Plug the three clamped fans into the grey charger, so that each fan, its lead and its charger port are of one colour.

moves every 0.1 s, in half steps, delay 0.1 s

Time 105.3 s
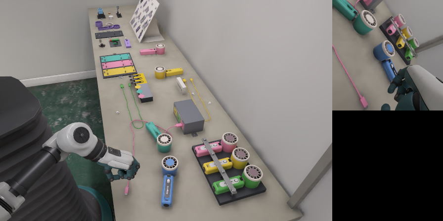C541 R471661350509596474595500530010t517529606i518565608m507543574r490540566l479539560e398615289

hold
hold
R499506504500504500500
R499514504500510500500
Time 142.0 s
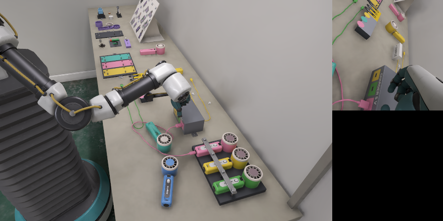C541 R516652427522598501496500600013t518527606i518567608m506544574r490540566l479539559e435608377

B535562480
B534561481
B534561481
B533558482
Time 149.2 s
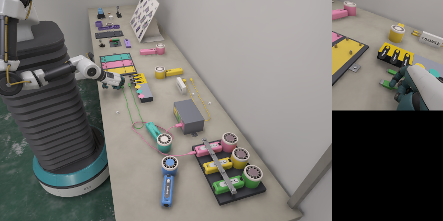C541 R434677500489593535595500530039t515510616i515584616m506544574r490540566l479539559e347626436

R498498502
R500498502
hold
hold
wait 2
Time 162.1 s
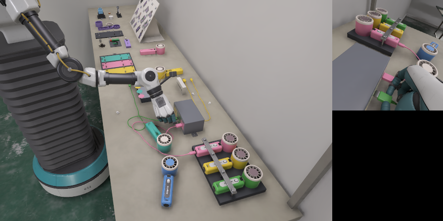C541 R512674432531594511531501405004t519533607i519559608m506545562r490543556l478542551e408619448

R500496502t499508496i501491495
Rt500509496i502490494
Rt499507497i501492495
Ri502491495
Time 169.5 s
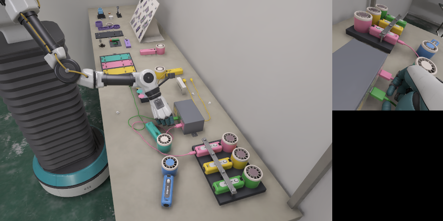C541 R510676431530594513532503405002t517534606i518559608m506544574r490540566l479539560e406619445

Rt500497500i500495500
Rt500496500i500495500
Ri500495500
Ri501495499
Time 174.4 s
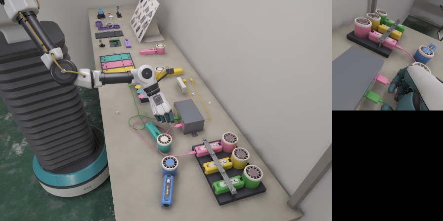C541 R508667430530594514533503406010t517529607i517566608m506543574r490541565l479539559e403617436

R484478498
hold
hold
R500496502
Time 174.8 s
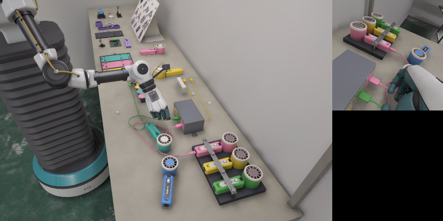C541 R505664429530594514533503406010t517529607i517565608m506543574r491540566l479539560e401615433

hold
R496490502500496500500t499489501i499512500
R493480507500492500500t497482509i497521512
R487464514498484500500t498478515i497523517
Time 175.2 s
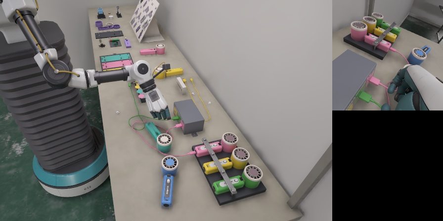C541 R505663430530594514535503406018t517524607i517571608m506543574r491540566l479539560e401614431

R478446523498474502500t501481515i499515514
R468444534498464502500t501489509i501507506
R457456547498460502500i501503501
R450474556498460502500t499498501
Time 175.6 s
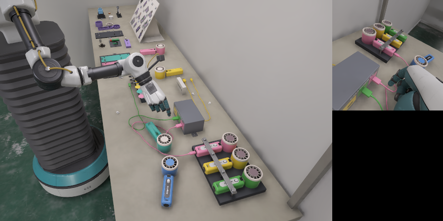C541 R500654435526595518553502415050t517502624i515592625m506543574r491540566l479539560e397603417

R445486565500460502500i500501500
R442494569498460502500
R442500569498462502500t499499500
R444500569496462500500
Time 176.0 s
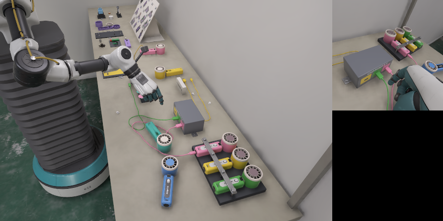C541 R488652448519595523575501433052t515501624i515593625m506543574r491540566l479539560e394591407

R444498569496462500500
R442498569496462502500
R444498569496462502500
R451498562498464502500
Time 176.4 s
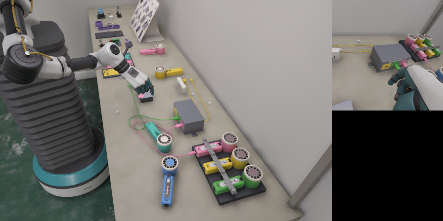C541 R476652462512596524590500456052t515501624i515593625m506543574r491540566l479539560e390590405

R459498549500472502500
R468500540500476502500
R472500535500478500500
R467498544502474500500
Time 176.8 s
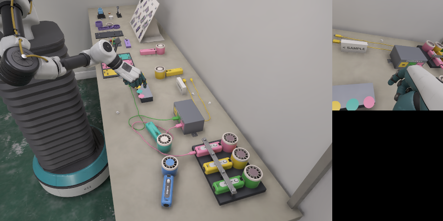C541 R467652471506597525597501475052t515501624i515593625m506543574r491540566l479539560e387592405

R454498556500468502500
R449502562500462502500
R449510564498460502500
R454526558498462502500
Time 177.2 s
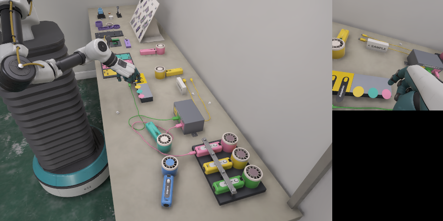C541 R456653483498597526600502502052t515501624i515593625m506543574r491540566l479539560e378605411

R463544549498462500500
R474550535498466498500
R485540524498476500500
R491524513500486500500
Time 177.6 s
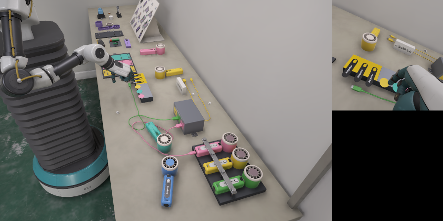C541 R450661491493597524597502524052t515501624i515593625m506543574r491540566l479539560e367619423

R497508506
R498502502
hold
hold
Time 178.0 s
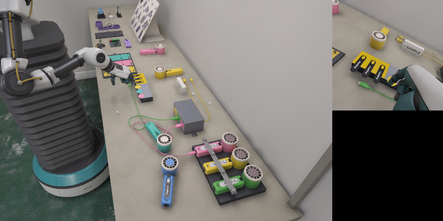C541 R450663492492597523596502527052t515501624i515593625m506543574r491540566l479539560e367620424

hold
hold
hold
R502500504
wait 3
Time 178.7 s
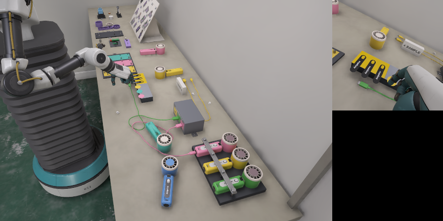C541 R450664492492597523596502527052t515501624i515593625m506543574r491540566l479539560e367620424

R500506504
R501518506
R499530510
R497534512
R495534513
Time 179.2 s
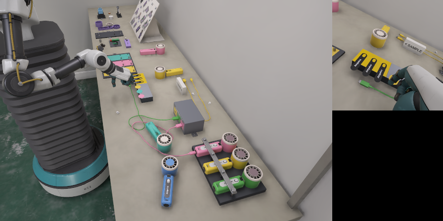C541 R450669493492597524596502527052t515501624i515593625m506543574r491540566l479539560e363624430

R497532510
R497528508
R497522508
R499516506
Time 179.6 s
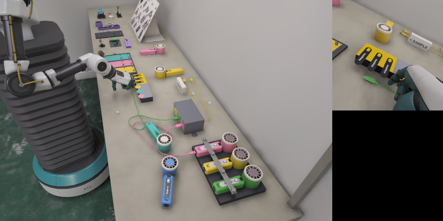C541 R449675494492597523596502527052t515501624i515593625m506543574r491540566l479539560e360628436

R498510504
hold
R496500500
R488498499
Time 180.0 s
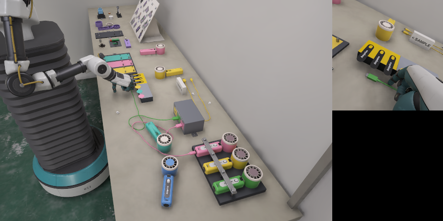C541 R449677495492597523596502527052t515501624i515593625m506543574r491540566l479539560e359628437

R480498498
R471496497
R465496496
R463498494
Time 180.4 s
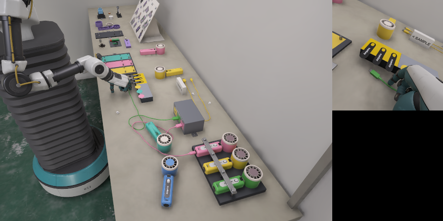C541 R444677494492597523596502527053t515501624i515593625m506543574r491540566l479539560e354627435

R461498492
R461498492
R463498494
R471500497
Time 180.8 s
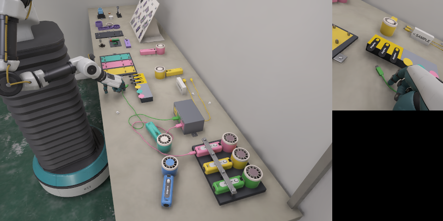C541 R436677492492597523596501527053t515501624i515593625m506543574r491540566l479539560e347624432

R480498498
R490498499
hold
hold
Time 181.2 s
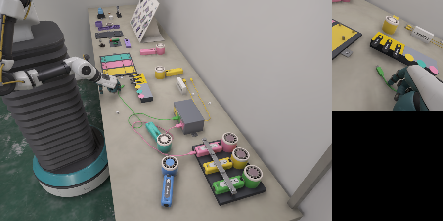C541 R432677491492597523596502527053t515501624i515593625m506543574r491540566l479539560e344623432

hold
R500498504
hold
hold
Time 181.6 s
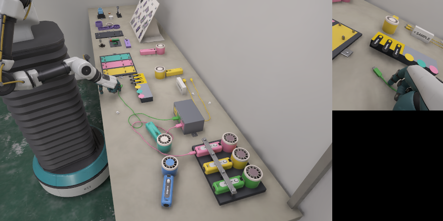C541 R432677491492597523596502527053t515501624i515593625m506543574r491540566l479539560e344623432

hold
hold
hold
R502490504t501504499i500493496
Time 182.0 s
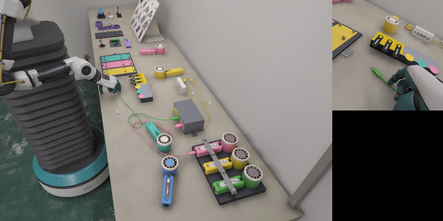C541 R432677491492597523596502527053t515501624i515593625m506543574r491540566l479539560e344623432

R502480502t501509493i500487485
R506466499500506500500t501512485i501487483
R509458495498514500500t500511484i501490487
R516456486500524500500t500510488i501490495
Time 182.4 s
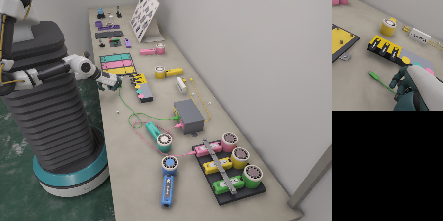C541 R433671491493597524597502523032t516513612i516578609m506543574r491540566l479539560e346622429

R522460477500532500500t501512495i501490499
R527472469500534498500i501495500
R532482464500534498500t502509499i501495500
R536490460498536498500t500497499i500499499
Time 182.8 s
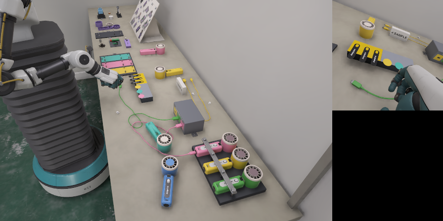C541 R439665484499597525600501500016t517525607i517569608m506543574r491540566l479539560e350618423

R535492458498536500500t499498499i500496498m501500498r500500498l500500498
R534492460500534500500t499500500i500498500m500501500r499500500l501500500
R532492464500530498500t500503500i500498501
R523494475498522498500t501504500r500500501l500500501
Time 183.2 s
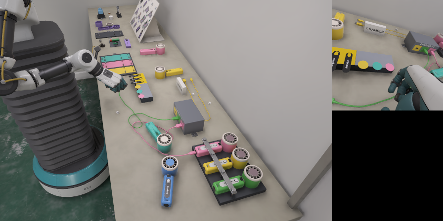C541 R446664475506597524597500476014t516525606i517566608m506544574r490540565l479539559e357614418

R514496486498514500500t501501500i500499500
R505498495500508500500t501504499i501495498m500500499r500500499l500500499
R502498502t500501500i500498499m500500501r500500501l501500500
Rt500504499i501496499m500500499r500500499l500500499
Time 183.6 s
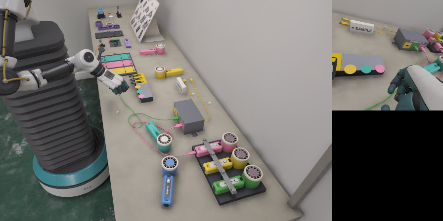C541 R448664473508597524595500469010t517528606i518563607m506544574r490540566l479539559e358614417

Rt500500501i500502501m500500501r500500501l500500501
hold
B501504500
B504516500
B509531501
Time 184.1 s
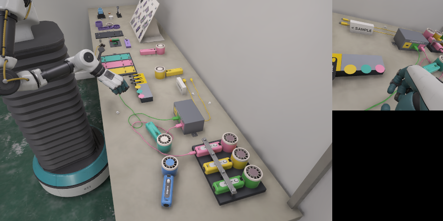C541 R448664473508597524595500469011t517529607i518565608m506544574r490540566l479539560e358614420

B512543501
B512545501
B510539501
B507525500
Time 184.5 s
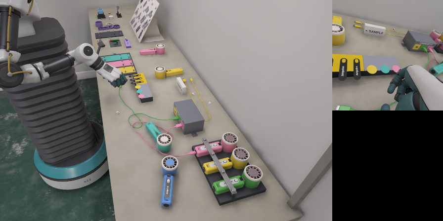C541 R443663493508597523595500469011t517529607i518565608m506544574r490540566l479539560e352615439

hold
hold
hold
hold
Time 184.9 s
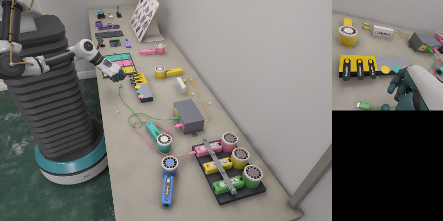C541 R442664495507597524595500469011t517529607i518565608m506544574r490540566l479539560e353613439

hold
hold
hold
hold
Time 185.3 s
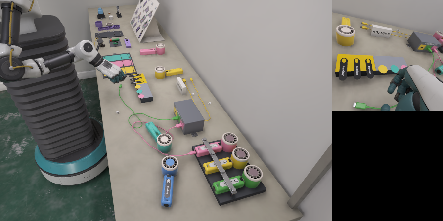C541 R442664496508597524595500469011t517529607i518565608m506544574r490540566l479539560e352614440

hold
hold
R500498502500506500500
R500498504500512500500
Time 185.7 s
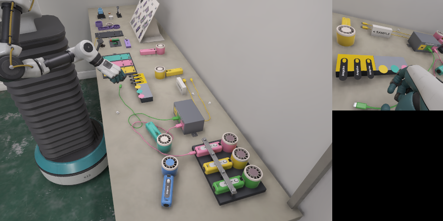C541 R442664495508597524595500469011t517529607i518565608m506544574r490540566l479539560e352614440

R501498506500510500500
hold
R500498502498502500500
hold
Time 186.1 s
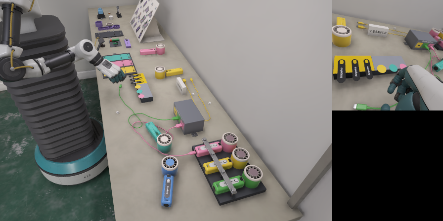C541 R442664496509597523593500464011t517529607i518565608m506544574r490540566l479539560e351617443

hold
hold
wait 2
R501498506
hold
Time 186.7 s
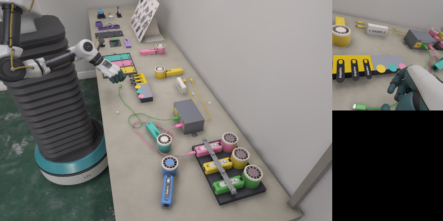C541 R442664495509597523593500463011t517529607i518565608m506544574r490540566l479539560e350618444

hold
hold
R501504508500496500500
R502514516500490500500
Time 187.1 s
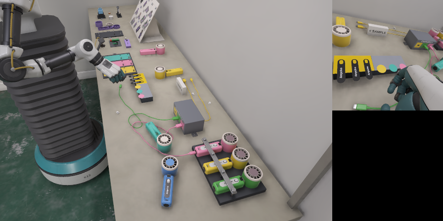C541 R442664496509597523593500464011t517529607i518565608m506544574r490540566l479539560e350618445

R503528528500480500500
R502540536500474500500
R502544536500474500500
R501542530500480500500
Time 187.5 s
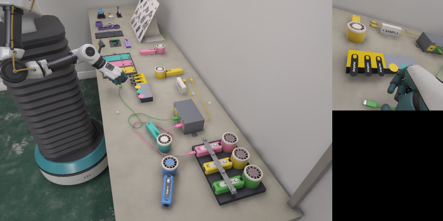C541 R442673503505597524598500481011t517529607i518565608m506544574r490540566l479539560e347623452

R502536518500488500500
R501532508
R500528502
R500526502
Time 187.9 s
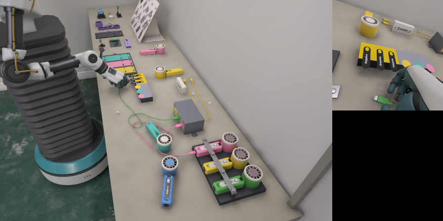C541 R442679504504597524599500485011t517529607i518565608m506544574r490540566l479539560e346626457

R500518502
R500510502
hold
hold
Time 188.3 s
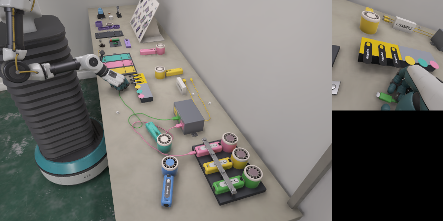C541 R442682504504597524599500485011t518529606i518565608m506544574r490540566l479539560e345627458

Rt500505500i500495500
hold
Ri500495500
Ri501495500
Ri501495500
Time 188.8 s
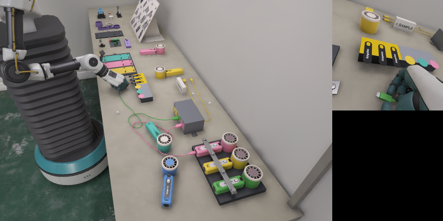C541 R442682504504597524599500485004t518533606i518560608m506544574r490540566l479539560e345627458

Rt500502500i501495500
Rt500499499i500499499
Rt500502498i500497498m500500498r500500498l500500498
Rt501505497i501494496m500500497r500500497l501500497
Rt501507497
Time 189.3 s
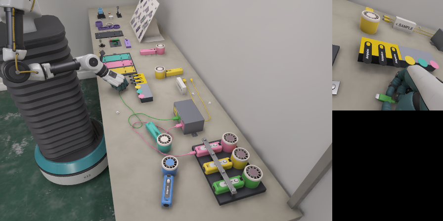C541 R442682504504597524599500485002t518533605i519557607m506544573r490540565l478539559e345627458

Rt500506498i501494497m500500497r500500497l501501497
Rt500505499i501494498m500500497r500500497
Rt500504499i501495498m500500497l501500498
Ri501494497m500500497r500500497l500500498
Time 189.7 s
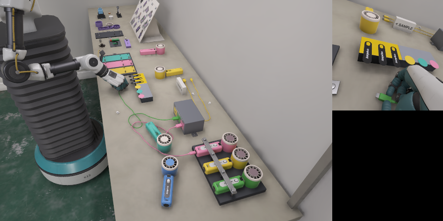C541 R442682504504597524599500485001t518534606i519557608m506544569r490540561l479540556e345627458

Rt500505498m500500497l500500498
Rt500506497i500493496m500500497r500501497l500500498
R500496502t500503498i500496498m500500499r500500499l500500499
R500488502t501500500i501500500m500500502r500500501l500500501
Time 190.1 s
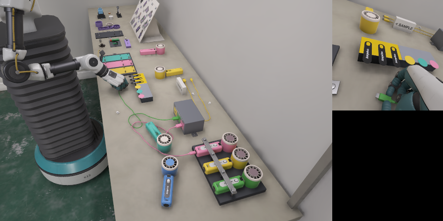C541 R442682504504597524599500485001t518534606i518557608m506544566r490541558l479540553e345627458

R500472498t500498500i500502500m500500502
R499454488t500495501i500504500m500500502r500500502
R497438476t499493501i499507500m500500502r500500502l500500502
R496430466t499495500i499506500m500500504r500500503
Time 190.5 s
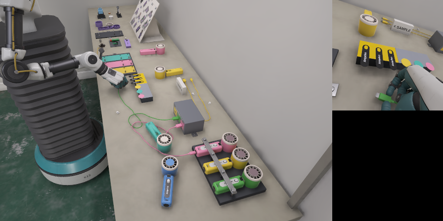C541 R442676502504597524599500485006t518531606i519560608m506544568r490540560l479540554e348621449

R496436466t499499500m500500505r499501503
R497454478t500501500m500500504r499501503l500500502
R499474492m500500503r500500502
Rr500500502
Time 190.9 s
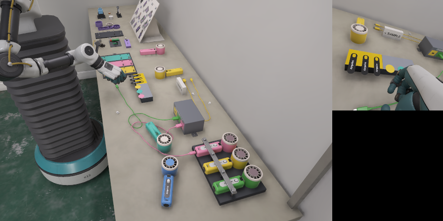C541 R441664495504597524599500485011t517528607i518565608m506543573r490541564l478540557e358605432

R498496504l501500502
Rr500500501
hold
hold
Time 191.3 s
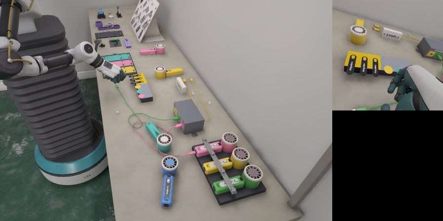C541 R441664495504597524599500485011t517529607i518565608m506543574r490541566l479540559e358604431

hold
R502500502
hold
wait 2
R501502506500496500500
